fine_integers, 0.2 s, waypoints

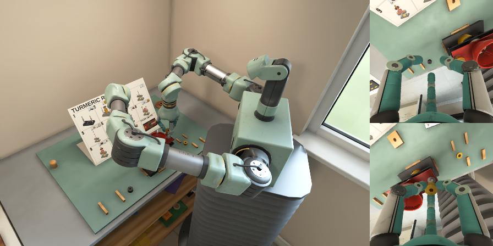R 396 -100 194, 0 0 -100, -100 -4 0, 22, tips 0 -18 146, 17 9 146, -17 9 146. L 547 50 222, 0 0 -100, -46 -89 0, 41, tips 0 28 147, 25 -14 147, -25 -14 147. Base. Camera 166 700 986, 14 -73 -67, -97 -25 6
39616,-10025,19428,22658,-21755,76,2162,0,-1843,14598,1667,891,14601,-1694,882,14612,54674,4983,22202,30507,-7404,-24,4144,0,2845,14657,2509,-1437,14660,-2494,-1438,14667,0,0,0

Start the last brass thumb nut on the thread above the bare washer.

39543,-10069,18104,22659,-21763,70,690,0,-882,14170,472,135,14007,-463,128,14010,54682,4989,22197,30512,-7406,-25,4142,0,2838,14656,2514,-1429,14655,-2477,-1417,14663,-2,-5,-4
